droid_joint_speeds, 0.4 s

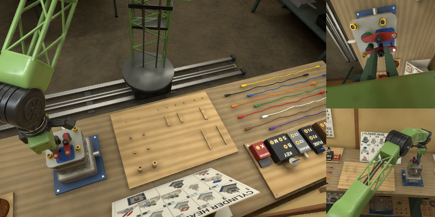R joints 17 64 52 0 64 -131, 1088 -311 230, 0 0 -100, 91 41 0, 19. Torso joints 853. Base. Camera 1339 -40 864, -53 9 -85, 4 100 9

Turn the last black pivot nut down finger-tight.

[0.00, 0.00, 0.00, 0.00, 0.00, -0.01, 1.00, 0.000, 0.000, 0.000, 0.000]
